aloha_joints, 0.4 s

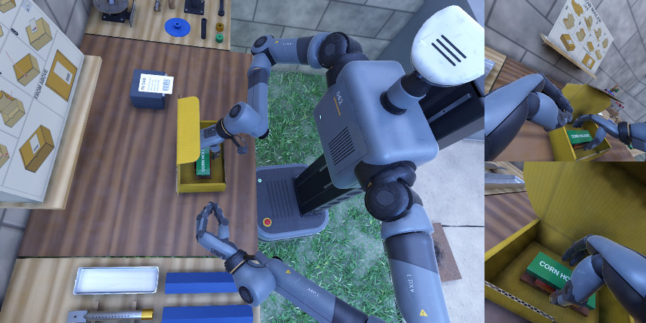R joints 30 47 -58 130 11 -84 83, 487 -56 809, 6 14 -99, 100 -7 5, 63, tips 17 7 124, 27 86 125, 6 86 125, -16 86 121. L joints 37 96 -73 127 44 29 103, 481 149 931, -12 -97 -23, -99 13 -5, 0, tips 16 -41 123, 24 -52 125, 6 -50 125, -13 -52 121. Torso joints 559. Base. Camera 537 296 1636, -20 -35 -91, -98 15 16
[0.648, 1.682, -1.274, 2.213, 0.768, 0.502, 1.800, 0.00, 0.016, -0.041, 0.123, 0.024, -0.052, 0.125, 0.006, -0.050, 0.125, -0.013, -0.052, 0.121, 0.520, 0.813, -1.018, 2.277, 0.192, -1.461, 1.445, 0.65, 0.017, 0.007, 0.124, 0.027, 0.086, 0.125, 0.006, 0.086, 0.125, -0.016, 0.086, 0.121, 0.559, 0.000, 0.000, 0.000]

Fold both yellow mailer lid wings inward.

[0.648, 1.682, -1.274, 2.213, 0.768, 0.502, 1.800, 0.00, 0.017, -0.043, 0.122, 0.024, -0.049, 0.124, 0.006, -0.050, 0.124, -0.013, -0.052, 0.121, 0.543, 0.825, -0.961, 2.336, 0.265, -1.532, 1.423, 0.65, 0.017, 0.007, 0.124, 0.027, 0.086, 0.125, 0.006, 0.086, 0.125, -0.016, 0.086, 0.121, 0.559, 0.000, 0.000, 0.000]
